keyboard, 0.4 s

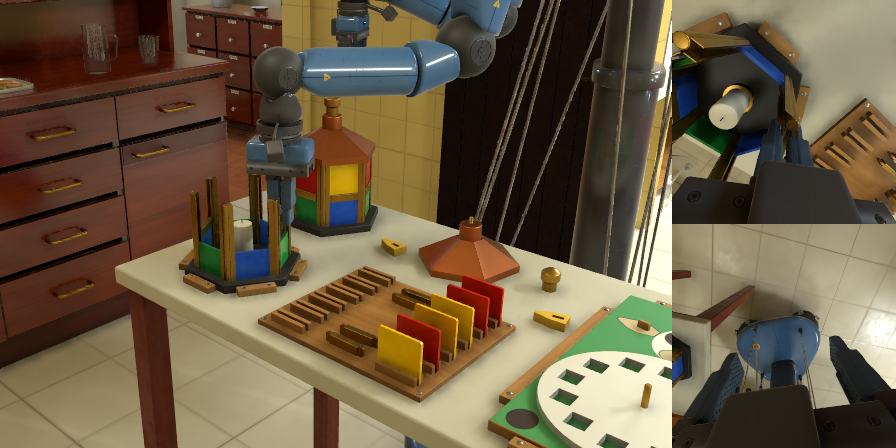R 40 321 1689, 0 100 0, 31 0 95, 94. L -80 436 1101, 0 100 0, 98 0 -20, 9. Base. Camera 526, 0 38 93, 100 -1 0

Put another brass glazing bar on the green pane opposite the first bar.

L> d1 f21 w1 x9
